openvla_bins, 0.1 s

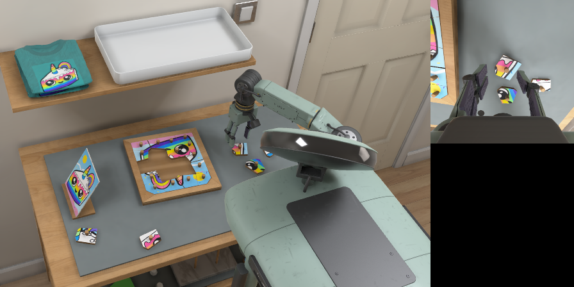R 82 -22 1993, -10 70 71, 85 -32 43, 59. Base. Camera 1463, 9 -70 -71

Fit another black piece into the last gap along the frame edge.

129 130 131 128 128 128 126 128 128 128
